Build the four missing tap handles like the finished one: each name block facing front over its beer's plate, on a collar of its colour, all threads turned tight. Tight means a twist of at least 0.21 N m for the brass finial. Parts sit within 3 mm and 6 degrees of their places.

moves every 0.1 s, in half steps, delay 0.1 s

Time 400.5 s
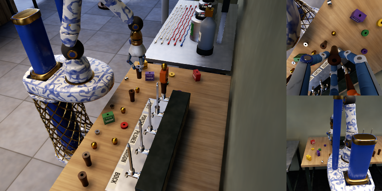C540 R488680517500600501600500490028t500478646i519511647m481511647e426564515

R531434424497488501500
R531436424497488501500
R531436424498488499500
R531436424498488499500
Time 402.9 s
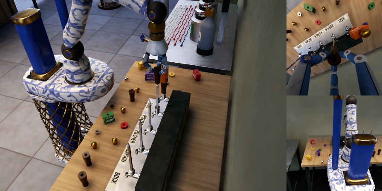C540 R510646461500600500598500520028t500478646i519510647m481511647e441570501

R500530500
R501536498
R499544497
R500550500
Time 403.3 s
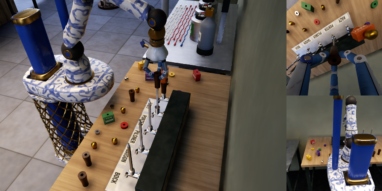C540 R510653461500600500598500520028t500478646i519510647m481511647e442570501

R500560500
R500568500e523512502
R500576500
R500576500i488494495
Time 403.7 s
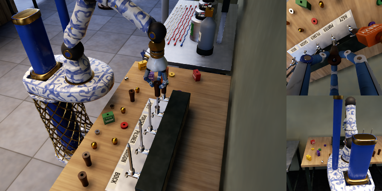C540 R510666461500600500598500520028t500478646i519510647m481511647e447573501

R501564498
R500548500
R500532500
R500522500t500506497i491496496m508496496
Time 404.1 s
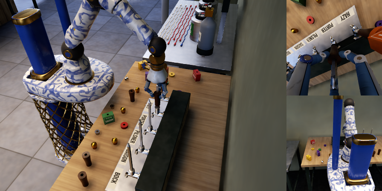C540 R510681461500600500598500520028t500478646i519510647m481511647e452576499

R500510500t500502499i497498499m503499499
Rt500499500i501500500m499500500
Rt500499500i501500500m499501500
Rt500498500i501501500m499501500
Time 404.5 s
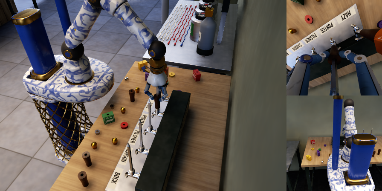C540 R510684461500600500598500520031t500476646i521511647m480512647e453577499

Rt500498500i502501500m498501500
Rt500495500i505503500m496503500
hold
Ri503502499m497502500
hold
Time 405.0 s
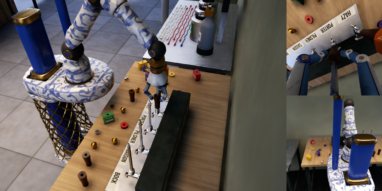C540 R510684461500600500598500520039t500472647i524513647m477514647e453577499

hold
hold
Rt500497500i502502500m497501500
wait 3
R500496500t500498500i503502500m498502500
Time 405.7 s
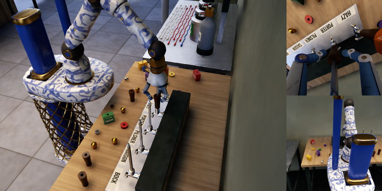C540 R510684461500600500598500520047t500468646i527516646m473516647e453577499

R500478500t500494500i506503500m495503500
R500456500
R500430500
R499412502
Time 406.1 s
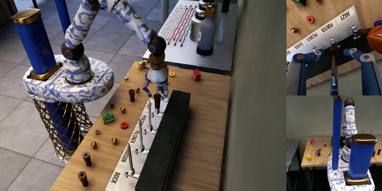C540 R510677461500600500598500520058t500463647i532518646m469518647e451576499

R503404508
R508406517
R520418538
R533434562
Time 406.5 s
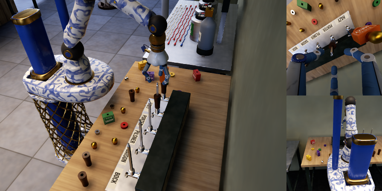C540 R513654465500600500598500520059t500462647i533519646m468519647e443571503

R543458578
R546478586
R547490588
R547498588
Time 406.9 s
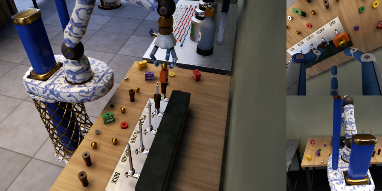C540 R521648481500600499598500520059t500462647i533519646m468519647e445571507

R547510588
R547524584
R538550569
R530574554
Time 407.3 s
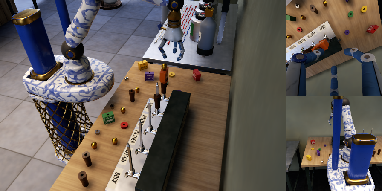C540 R532652500500600499598501520059t500462647i533519646m468519647e451575512

R522586543e534526522
R519590535e533526520
R519592531e535528514
R517594530e537532515
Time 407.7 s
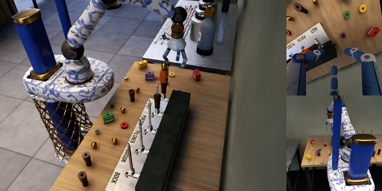C540 R537671509499600499598501520059t500462647i533519646m468519647e459581517

R517594530
R515594529
R515594529
R517592530
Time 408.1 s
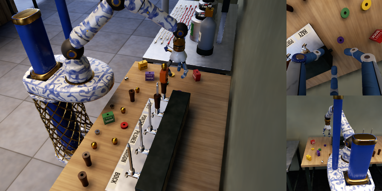C540 R540693516499600499598501520059t500462647i533519646m468519647e468589520

R517592530
R515586529
R511568523
R507546514
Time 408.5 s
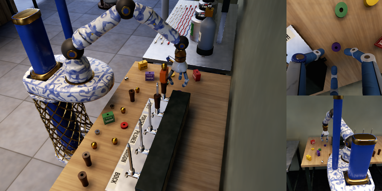C540 R544712522499600499598501520059t500462647i533519646m468519647e477601523

R504522506
R502506501
hold
hold
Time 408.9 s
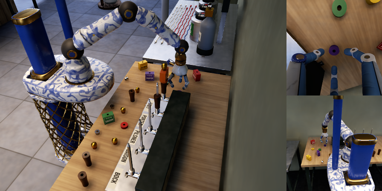C540 R544717523500600500598500520059t500462647i533519646m468519647e479605524

R500498500
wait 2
R504518497t500501500i499500500m502499499
R505538494t500505499i494497499m506496498
R505548494502500501500t500502500i498499500m502499500
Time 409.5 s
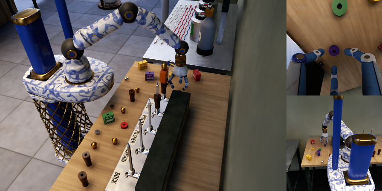C540 R545720523500600500598500520058t500463647i533519646m468518647e480606524

R502550496t500502500i497499500m503499500
R501540498i500500501m498501501
R500528500
hold
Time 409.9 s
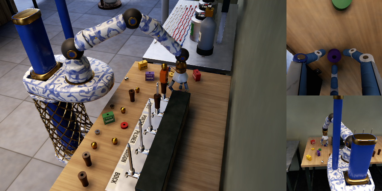C540 R545729522499600500598501520053t500465646i530517647m471517646e483613523

R500502500
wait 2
Rt500504500i495497500m505498500
hold
Rt500504500i495497500m505498500
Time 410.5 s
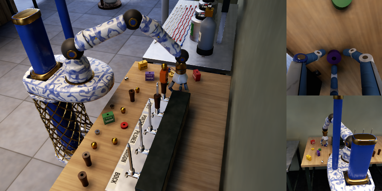C540 R545730522500600500598500520052t500466646i529517647m470517647e484614523

Rt500504500i495497500m504497500
Rt500504500i495497500m504497500
Rt500504500i495497500m504497500
Rt500504500i495497499m505497500
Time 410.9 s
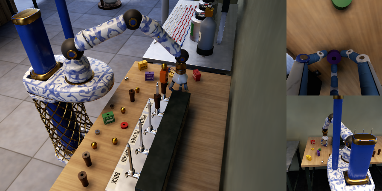C540 R545730522500600500598500520039t500472646i523513647m476514647e484614523

Rt500501500i497498499m502499499
Rt500504498i493496497m507496497
Rt500507497i489494495m511494495
R500490500t500509497i488494495
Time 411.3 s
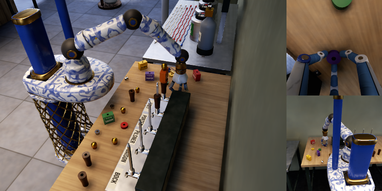C540 R545730522500600500598500520036t500473646i521512647m477513647e484614523

R498470499t500508497
R496444494i489494495
R493420486m511494495
R490408480
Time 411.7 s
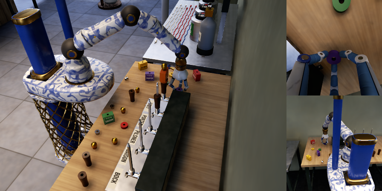C540 R545721522500600500598500520035t500474646i521512647m478513646e482610523

R486404478
R485402475e462444496
R486404473
R485404475
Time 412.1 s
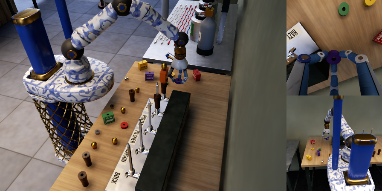C540 R542700516500600500598500520035t500474646i521511646m478513646e474596521

R486404473
R484404473
R484404473
R484406473
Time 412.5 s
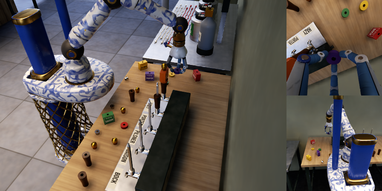C540 R539678511500600501598500520035t500474646i521511646m478513646e465585518

R486406473
R483408470
R481408465
R473424454
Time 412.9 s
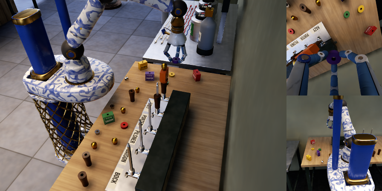C540 R535655503500600501598500520034t500474646i521511646m478513646e455577514

R465448437
R459470423
R453488416
R452498413497500501500
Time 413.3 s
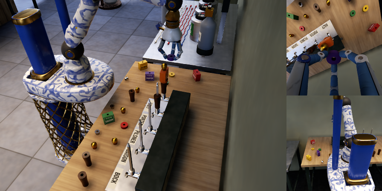C540 R527647489500600501598500520034t500474646i521511646m478513646e450574510

R451502411i489495496m510493496
R452508413
R454522419
R462526431
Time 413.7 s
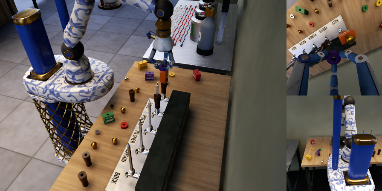C540 R516649470500600500598500520035t500474646i521512647m477512646e444571504

R473522450
R483514470
hold
hold
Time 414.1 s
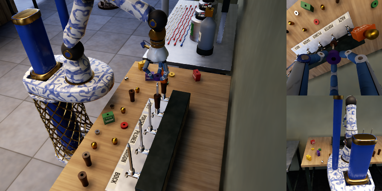C540 R511653461500600500598500520035t500474646i520512647m477512646e443571501

hold
R500500500
hold
hold
R499514502
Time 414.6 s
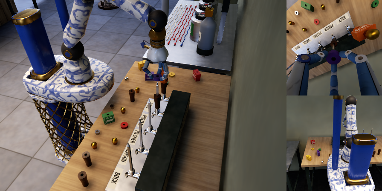C540 R511653461500600500598500520035t500474646i520512647m477512646e443571501

R499528502m511494495
R499530502
R500528500
R500526500
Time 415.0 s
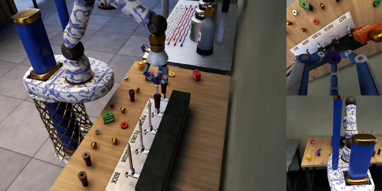C540 R511658461499600500598501520035t500474646i521512647m477512646e444571501

R500526500
R500528500501500498500
R500532500e512504503
R500540500
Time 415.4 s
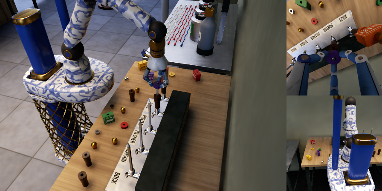C540 R511665461500600500598500520035t500474646i521512647m478512646e445572500

R500546500
R500546500
R500538500
R500530500
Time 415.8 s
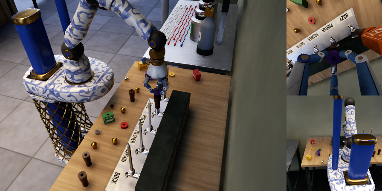C540 R511675461500600501598500520035t500474646i521512647m478512646e449574500

R501520498t500506498i492496497m508496497
Rt500502499i497499499m503499499
R500502500t500499500i500501500m499500500
Rt500499500i501501500m499500500
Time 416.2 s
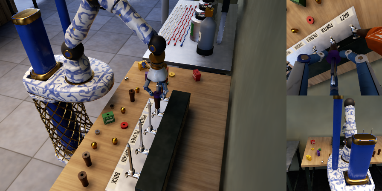C540 R511678461500600500598500520036t500473646i521512647m477513646e451575499

Rt500498500i501501500m498501500
Rt500498500i502501500m498501500
Rt500496500i503502500m497502500
Rt500497500
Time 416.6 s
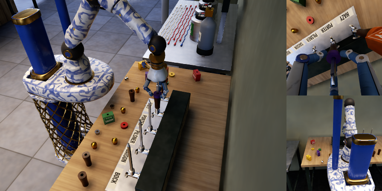C540 R511678461500600500598500520041t500470646i524513647m475514646e451575499

Rt500499500i504503500
Rm499501500
hold
hold
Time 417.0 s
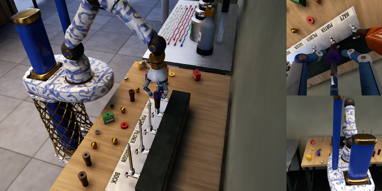C540 R511678461500600500598500520047t500469646i527516647m473515646e451575499

Rt500496500i503502499m497502500
hold
Ri503501500
hold
R500488500t500498500i502501500m498501500
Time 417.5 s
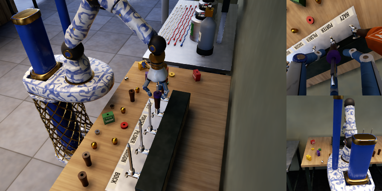C540 R511678461500600500598500520053t500465646i530517646m470517647e451575499

R498468499i501501500
R498440499
R500416500
R499408513
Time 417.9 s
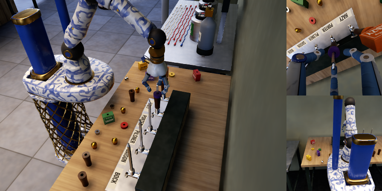C540 R510669461500600500598500520057t500463646i531518646m469518647e448573500

R495412535500502500500
R492428558500504500500
R489448581501506503500
R487468593501506503500
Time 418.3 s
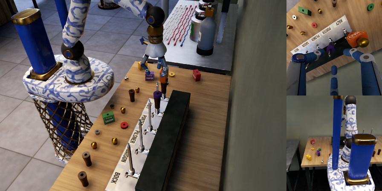C540 R509651471501600500598499518057t500463646i531518646m468518647e439568504

R488484600500506500500
R486496604502506501500
R486504604502506501500
R488520596502506501500
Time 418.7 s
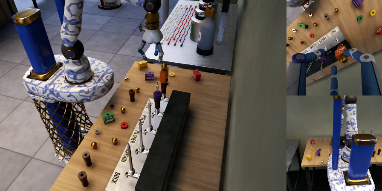C540 R506648493500600500599500513057t500463646i531518646m468518647e430565510

R488546587502506501500
R489564579502504501500
R491570575502504501500
R490570573502506501500
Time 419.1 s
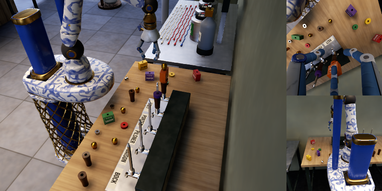C540 R504659512500600499600500509057t500463646i531518646m468518647e428564514

R490572573503506499500
R490572573501506498500
R490572573500506500500
R492570574
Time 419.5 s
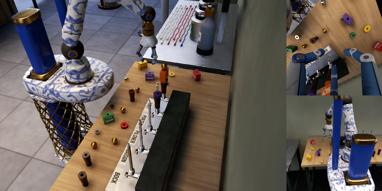C540 R501677530500600499600500504057t500463646i531518646m468518647e436567520

R492572574503504499500
R490572573503506499500e535524543
R488570572501506498500
R491570571500506500500
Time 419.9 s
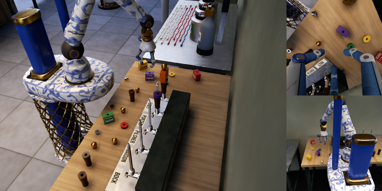C540 R499694547500600499600500500057t500463646i531518646m468518647e445573529

R491570571502506501500
R491560562503504499500
R494544546
R496526527501502498500
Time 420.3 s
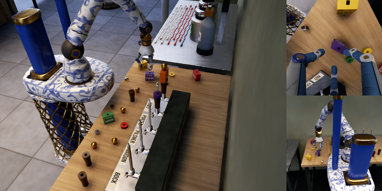C540 R498706559500600500600500497057t500463646i531518646m468518647e451579537

hold
hold
hold
R500500500
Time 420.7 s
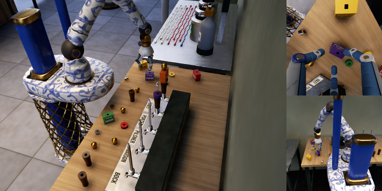C540 R497708561500600500600500496057t500463646i531518646m468518647e452581540

hold
hold
R504520497500498500500t500502500i498499500m503499500
R509540495t500501500
R508550497t500505499i493496498m507496498
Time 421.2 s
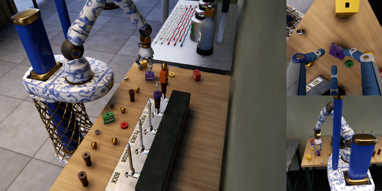C540 R498711561500600500600500497055t500464646i531518646m469518647e453582541

R504552497t500499500i500499500m501500500
R499542497t500503500i496498499m504498499
R498528499t500500501i502501501m498501501
Rt500501500i498499500m502499500
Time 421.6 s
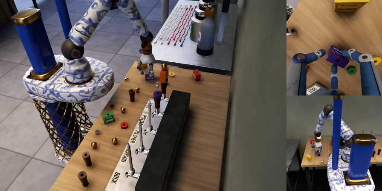C540 R499721561500600500600500497048t500466646i527516646m473516646e460588543

R500502500t500500501i502501501m498501501
R500500500
hold
Rt500503500i498499500m502498500
Rt500506500i496498500m504497500
Rm505497500
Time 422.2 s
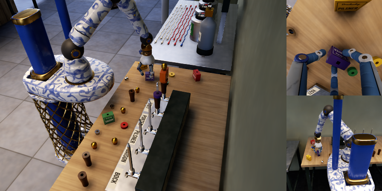C540 R499722561500600500600500497049t500467647i528516647m472516647e461589544

Rt500506500i496498500m505498500
Rt500506500i496497500m505498500
Rt500506500i496497500m505497500
Rt500506500i496497500m505497500
